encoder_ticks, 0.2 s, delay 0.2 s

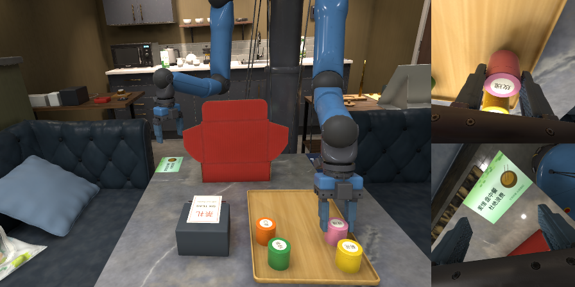R joints 9 -1 110 0 -109 -89, 420 -270 871, 0 0 -100, -98 17 0, 94. L joints 16 19 70 -3 -75 12, 579 372 797, 22 12 -97, -47 88 0, 47. Torso joints 726. Base. Camera 1155 418 1226, -78 -51 -37, -53 85 -5
2154,2039,3296,2051,808,1033,94,2232,2263,2841,2013,1197,2185,47,726,0,0,2048

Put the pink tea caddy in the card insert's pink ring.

2154,2039,3298,2052,808,1033,94,2237,2214,3033,2016,1055,2172,44,726,0,0,2048
